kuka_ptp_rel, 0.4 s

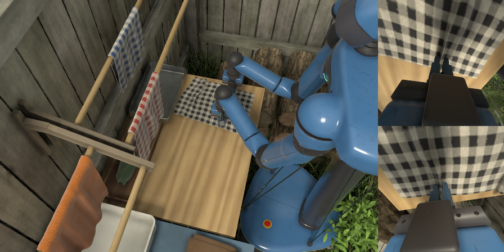R joints 3 5 103 0 -108 -101, 463 -239 14, 1 0 -100, 99 13 1, 10. L joints -36 15 90 0 -105 -46, 440 -46 14, 0 -1 -100, -99 -14 0, 10. Torso joints 667. Base. Camera 155 811 1423, 25 -47 -85, -91 -41 -5

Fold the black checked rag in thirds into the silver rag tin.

R: PTP_REL {A1 0.06, A2 0.76, A3 -0.98, A4 0.41, A5 -0.06, A6 0.07}
R: GRIP(1.8)
L: PTP_REL {A1 0.32, A2 0.45, A3 -0.83, A4 -0.03, A5 0.37, A6 -0.21}
L: GRIP(1.8)
